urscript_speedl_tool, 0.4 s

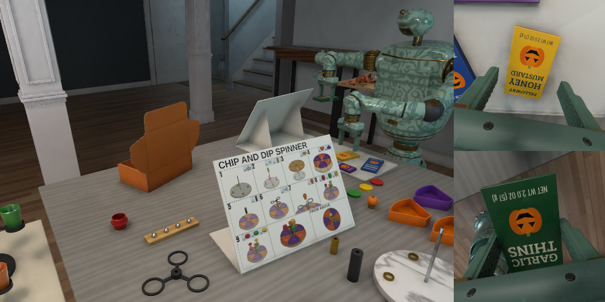R 560 430 1785, 0 100 -1, -46 1 89, 74. L 556 554 1368, 1 100 1, -44 0 90, 79. Base. Camera 617, 0 39 92, 100 1 0

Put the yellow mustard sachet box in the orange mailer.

speedl(in_tool([0.000, 0.000, 0.000, 0.00, 0.00, 0.00]), a=5) # right
rq_move(104) # right
speedl(in_tool([0.009, 0.000, 0.084, 0.00, 0.02, 0.00]), a=5) # left
rq_move(72) # left
set_base([0.000, 0.000, 0.000])
